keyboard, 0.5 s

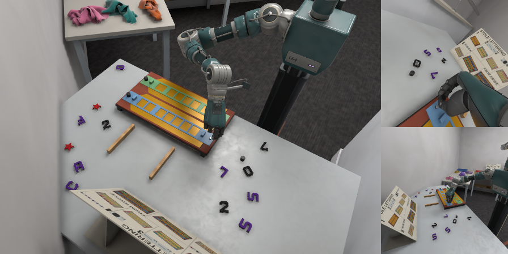R 149 824 605, -1 100 -1, -1 -1 -100, 8, tips 15 35 124, 24 55 125, 6 60 125, -11 43 56, -22 42 51. Base. Camera 886, 5 79 61, 100 -6 0

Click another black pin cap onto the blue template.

> a10 f11 w8 e1 x8
